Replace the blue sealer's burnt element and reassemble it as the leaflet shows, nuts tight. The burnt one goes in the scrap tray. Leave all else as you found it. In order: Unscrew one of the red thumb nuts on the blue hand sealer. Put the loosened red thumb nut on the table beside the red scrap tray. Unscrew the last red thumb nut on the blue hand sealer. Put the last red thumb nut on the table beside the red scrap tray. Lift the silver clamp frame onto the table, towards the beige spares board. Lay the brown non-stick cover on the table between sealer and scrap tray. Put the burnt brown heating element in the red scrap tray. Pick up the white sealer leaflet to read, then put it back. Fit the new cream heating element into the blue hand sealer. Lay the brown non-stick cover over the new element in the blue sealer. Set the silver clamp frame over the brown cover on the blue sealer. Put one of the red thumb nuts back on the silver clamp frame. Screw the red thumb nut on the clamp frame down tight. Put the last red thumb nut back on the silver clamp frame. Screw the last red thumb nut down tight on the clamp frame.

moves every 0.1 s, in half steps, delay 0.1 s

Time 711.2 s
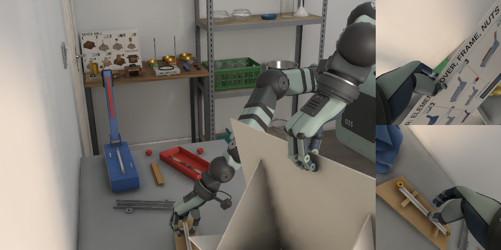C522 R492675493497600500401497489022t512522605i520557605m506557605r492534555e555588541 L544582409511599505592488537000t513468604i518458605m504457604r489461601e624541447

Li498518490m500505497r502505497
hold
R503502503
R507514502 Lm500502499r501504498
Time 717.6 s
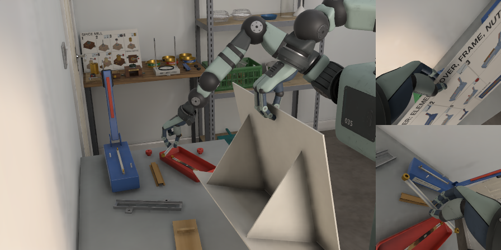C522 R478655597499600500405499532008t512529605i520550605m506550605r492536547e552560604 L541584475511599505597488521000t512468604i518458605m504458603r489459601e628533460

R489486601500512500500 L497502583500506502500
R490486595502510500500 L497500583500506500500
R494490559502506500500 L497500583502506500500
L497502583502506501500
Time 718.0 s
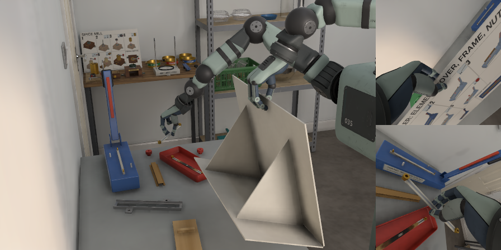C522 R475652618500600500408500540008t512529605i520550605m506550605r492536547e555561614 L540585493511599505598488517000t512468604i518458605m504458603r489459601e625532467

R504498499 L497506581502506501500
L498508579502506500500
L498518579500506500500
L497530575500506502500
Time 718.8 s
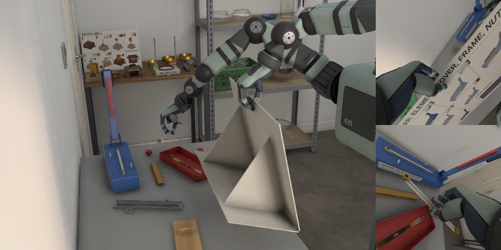C522 R475652619500600501408500540008t512529605i520550605m506550605r492536547e555562614 L538598523511599505599488510000t513468604i518458605m503458603r489459601e614533481

L499542515
R504496499 L501532512
L503516505
hold
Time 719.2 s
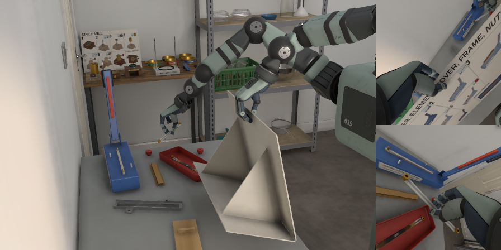C522 R475652618500600501408500540008t512529605i520550605m506550605r492536547e555562614 L537607527511599505599488510000t513468604i518458605m503458603r490459601e609536483

L503496497
Rt502510497m500496499
hold
hold
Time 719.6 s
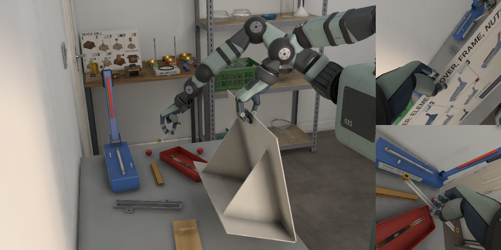C522 R475652618500600501408500540008t512529605i520550605m506550606r492536547e555562614 L537607527511599506599489510000t513468604i518458605m503458603r490459601e609536483

R503496497
hold
hold
R503498497
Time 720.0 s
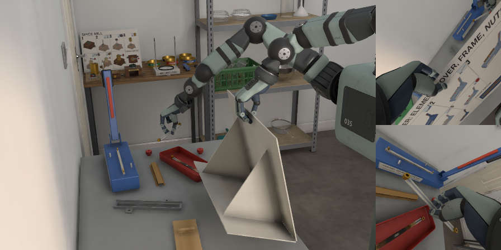C522 R475652618500600501408500540008t513529605i520550605m506550606r492536547e555562614 L537607527511599506599489510000t513468604i518458605m503458603r490459601e609536483

hold
hold
L503512497500502500500
L505528497502502500500
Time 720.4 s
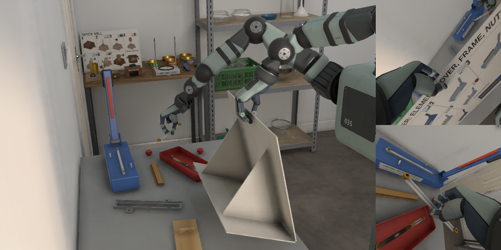C522 R475652618500600501408500540008t513529605i520550605m506550606r492536547e555562614 L537607527511599506599489510000t513468604i518458605m503458603r490459601e609536483

L505544497
L503552497
L504546499
L500532498
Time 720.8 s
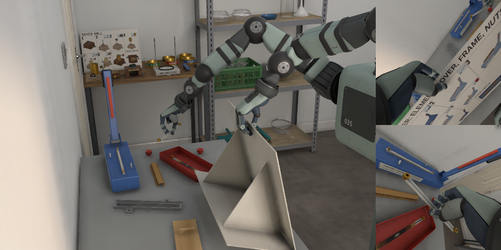C522 R475652618500600501408500540008t513529605i520550605m506550606r492536547e555562614 L537617526511599506599488509000t513468604i518458605m503458603r490459601e605539482

L483518496
L465514492
Rm499495498 L454516488
L448518488
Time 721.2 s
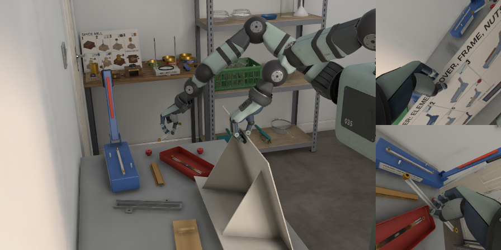C522 R476652618500600501408500540008t513529605i520550605m506550606r492536547e555562614 L532622525511599506599488510000t513468604i518458605m503458603r489459601e601542483

L448522488
L452524489
L461520491
L470518493
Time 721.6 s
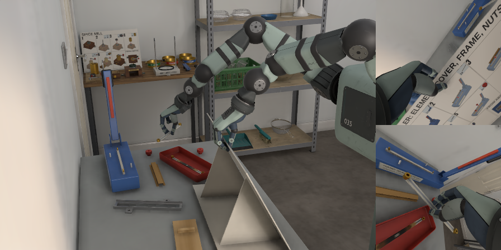C522 R475652618500600501408500540008t513529605i520550605m505550606r492536547e555562614 L520626523512599506599488510000t513468604i518457605m503457603r489458602e594547485

L485510495
hold
L500504498
hold
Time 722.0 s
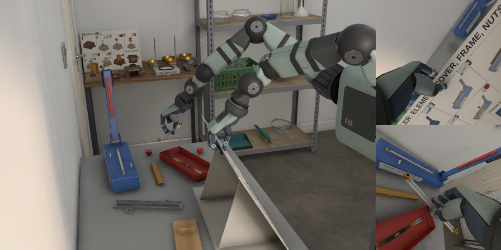C522 R476652618500600501408499540008t513529605i520550605m505550606r492536547e555562614 L517628523512599506599487509000t513469604i518458605m503458603r489459602e592550486

L501498498500500500500
hold
hold
R504496499
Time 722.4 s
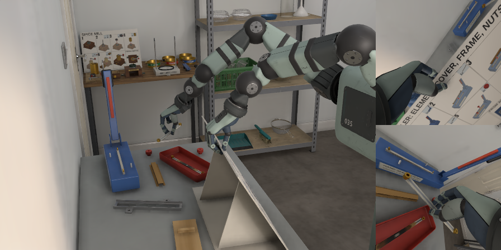C522 R475652618500600501408500540008t513529605i520550605m505550606r492536547e555562614 L517628523513599506599486509000t513468604i518458605m503458603r489459602e591550487

hold
Rt500510497 L504496499500500500500
hold
hold
hold
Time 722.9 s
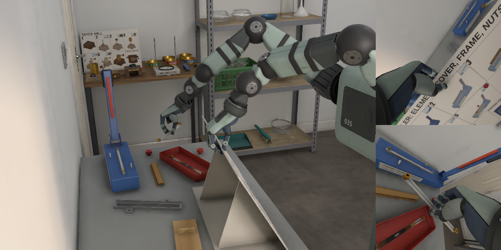C522 R475652618500600501408500540008t512529605i520550605m505550606r492536547e555561614 L517628523514599506598485509000t513468604i518458605m503457603r489458602e591550487

L504496499500500500500
Lt502474487i498518490m501504498
hold
hold
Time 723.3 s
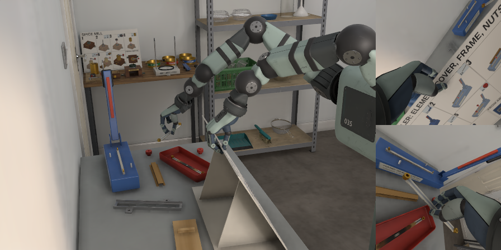C522 R475652618500600501408500540008t512529605i520550605m505550606r492536547e555561614 L517627523515599507598485509000t513468604i518458605m504457603r489458602e591550487

L503500497t502478490i498516493
Lt501490496i499507497m500502499r501502499
Lt500501500i499500500m499500500r500499500
Lm500499500
L504500499i500499500m500499500r500499500
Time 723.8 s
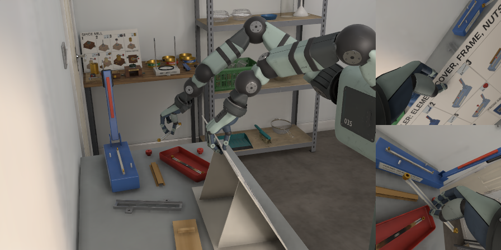C522 R475652618500600501408500540008t512529605i520550605m505550606r492536547e555561614 L517627523515599506598485509001t513470604i517456606m504457604r489457602e591550487

Lt500501500m500499500r500499500
Lt500502500i501498499m500497500r500498500
Lt500506500i501493499m500493500r500493500
Lt500509500i501486499m500489501r500487500
Lt500510500i500485499m500487501r500487500
